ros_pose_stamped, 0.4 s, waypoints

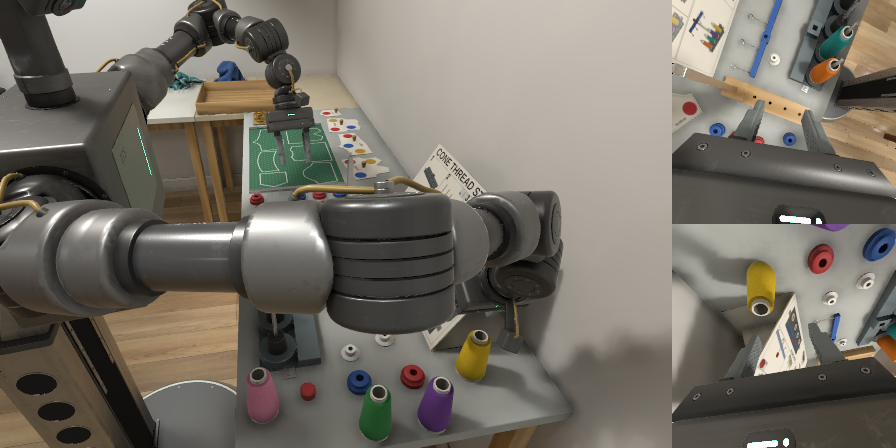R 647 -265 156, 4 42 -90, -99 12 1, 66. L 439 232 243, 2 -42 -91, -100 -6 0, 52. Base. Camera 291 -661 675, 22 79 -57, 96 -27 1
right_pose: {position: {x: 0.6469, y: -0.2645, z: 0.1561}, orientation: {x: -0.646, y: 0.732, z: 0.148, w: 0.160}}
right_gripper: {position: 0.0660}
left_pose: {position: {x: 0.4394, y: 0.2322, z: 0.2427}, orientation: {x: 0.712, y: -0.668, z: 0.158, w: 0.150}}
left_gripper: {position: 0.0525}
base: {forward: 0.0000, left: 0.0000, turn_left: 0.000}

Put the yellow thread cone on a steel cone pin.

right_pose: {position: {x: 0.6716, y: -0.2799, z: 0.1436}, orientation: {x: -0.656, y: 0.723, z: 0.145, w: 0.160}}
left_pose: {position: {x: 0.4392, y: 0.2322, z: 0.2428}, orientation: {x: 0.712, y: -0.668, z: 0.158, w: 0.150}}
